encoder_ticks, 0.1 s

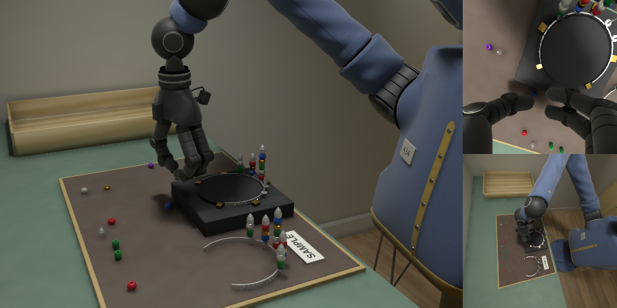R joints 134 21 -115 109 -70 37 54, 674 -27 867, -1 0 -100, -51 86 0, 17, tips 0 -20 159, 15 19 160, -15 19 160. Torso joints 336. Base. Camera 767 856 1262, -20 -91 -37, -98 22 0
3577,2291,741,3286,1251,2464,2665,17,0,-20,159,15,19,160,-15,19,160,336,0,0,2048

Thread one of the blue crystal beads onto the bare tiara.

3543,2288,740,3268,1247,2432,2805,17,0,-20,159,15,20,160,-15,18,159,335,0,0,2048
